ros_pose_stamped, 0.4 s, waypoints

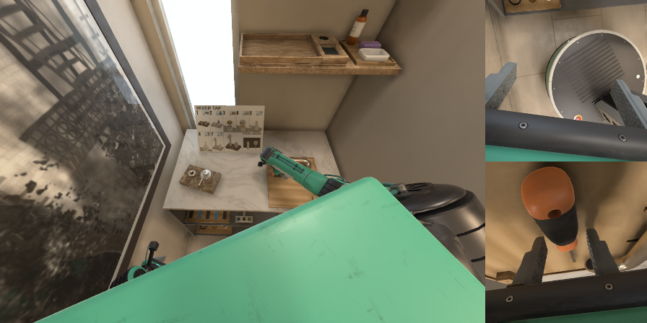R 508 -466 761, -24 -52 -82, 91 -41 0, 46. L 279 199 830, 18 -35 -92, -66 -74 15, 110. Base. Head -23 54. Camera 120 -29 1621, 54 -22 -81, -39 -92 0
right_pose: {position: {x: 0.5076, y: -0.4656, z: 0.7606}, orientation: {x: 0.802, y: 0.516, z: -0.254, w: 0.162}}
right_gripper: {position: 0.0461}
left_pose: {position: {x: 0.2790, y: 0.1993, z: 0.8297}, orientation: {x: 0.920, y: -0.338, z: 0.149, w: 0.135}}
left_gripper: {position: 0.1100}
base: {forward: 0.0000, left: 0.0000, turn_left: 0.000}
head: {pan: -0.396, tilt: 0.950}

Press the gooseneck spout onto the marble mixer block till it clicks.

right_pose: {position: {x: 0.5145, y: -0.4619, z: 0.7965}, orientation: {x: 0.772, y: 0.569, z: -0.230, w: 0.164}}
right_gripper: {position: 0.0391}
left_pose: {position: {x: 0.2790, y: 0.1994, z: 0.8297}, orientation: {x: 0.920, y: -0.338, z: 0.149, w: 0.135}}
base: {forward: 0.0001, left: -0.0001, turn_left: 0.000}
head: {pan: -0.394, tilt: 0.949}
